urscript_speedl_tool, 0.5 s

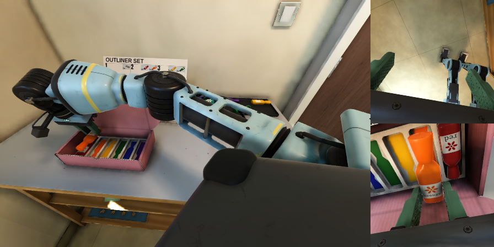R -349 345 367, 3 96 28, -100 0 9, 32. L -390 250 -209, 0 100 0, 62 0 78, 110. Base. Head -52 40. Camera 435, 0 64 77, 100 0 0

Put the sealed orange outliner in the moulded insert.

speedl(in_tool([0.021, 0.004, 0.093, 0.00, 0.00, 0.00]), a=5) # right
rq_move(192) # right
speedl(in_tool([0.000, 0.000, 0.000, 0.00, 0.00, 0.00]), a=5) # left
rq_move(0) # left
set_base([0.000, 0.000, 0.000])
set_head([0.00, 0.00])
